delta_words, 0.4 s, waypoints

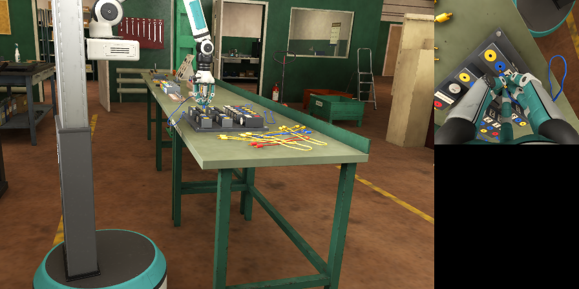R -57 272 1741, -1 100 -1, -22 0 98, 6, tips 0 -8 146, 12 -2 147, 3 10 148, -9 12 150, -18 -2 149. Base. Camera 1259, 1 26 96, 100 -4 0

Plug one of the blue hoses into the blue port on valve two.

R left 4 up 4 ccw 5 close 6t500509495i498499499m495489494r506491494l506500497
